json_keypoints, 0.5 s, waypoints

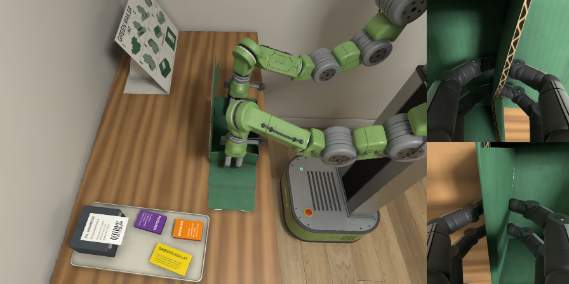R 563 -75 36, 11 4 -99, 2 100 4, 21, tips 18 -17 145, 18 19 144, -18 18 144, -18 -17 145. L 573 147 17, 7 -1 -100, 3 100 -1, 0, tips 22 6 144, 18 -9 144, -18 -8 141, -18 6 140. Base. Camera 625 634 867, 1 -55 -83, -100 -2 0
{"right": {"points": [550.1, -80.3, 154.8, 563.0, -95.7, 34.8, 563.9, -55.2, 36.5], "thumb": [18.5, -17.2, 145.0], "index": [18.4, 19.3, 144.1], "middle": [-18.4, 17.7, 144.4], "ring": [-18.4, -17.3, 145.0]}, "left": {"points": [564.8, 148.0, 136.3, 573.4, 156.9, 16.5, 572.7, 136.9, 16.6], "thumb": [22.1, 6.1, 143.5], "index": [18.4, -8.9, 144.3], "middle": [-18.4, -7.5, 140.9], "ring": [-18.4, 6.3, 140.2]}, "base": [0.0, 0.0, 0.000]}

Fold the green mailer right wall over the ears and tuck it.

{"right": {"points": [551.8, -72.6, 151.0, 564.1, -91.0, 32.4, 565.0, -66.8, 31.2], "thumb": [18.5, -5.0, 140.0], "index": [18.4, 0.4, 137.6], "middle": [-18.4, -3.0, 135.9], "ring": [-18.4, 3.8, 135.0]}, "left": {"points": [566.3, 149.0, 126.6, 572.8, 158.8, 6.7, 572.1, 138.8, 6.7], "thumb": [22.4, -2.4, 139.4], "index": [18.4, -1.0, 142.2], "middle": [-18.4, 4.2, 136.1], "ring": [-18.4, -4.2, 136.2]}, "base": [0.1, 0.0, 0.000]}
